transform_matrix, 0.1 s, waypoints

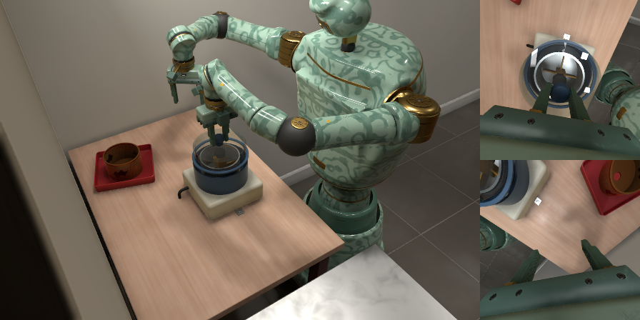R 438 -364 990, -1 0 -100, 79 -62 -1, 80. L 455 -126 980, 0 -1 -100, -100 1 0, 33. Base. Camera 877 724 1695, -38 -66 -65, -85 52 -3
right matrix: 0.616 0.788 -0.007 0.438 0.788 -0.616 0.001 -0.364 -0.003 -0.006 -1.000 0.990; gripper: 0.080
left matrix: -0.005 -1.000 0.004 0.455 -1.000 0.005 -0.008 -0.126 0.008 -0.004 -1.000 0.980; gripper: 0.033
base: 0.000 0.000 0.000

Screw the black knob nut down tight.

right matrix: 0.604 0.797 -0.008 0.438 0.797 -0.604 0.002 -0.364 -0.003 -0.008 -1.000 0.990
left matrix: -0.010 -1.000 0.002 0.455 -1.000 0.010 -0.008 -0.127 0.008 -0.002 -1.000 0.981; gripper: 0.001
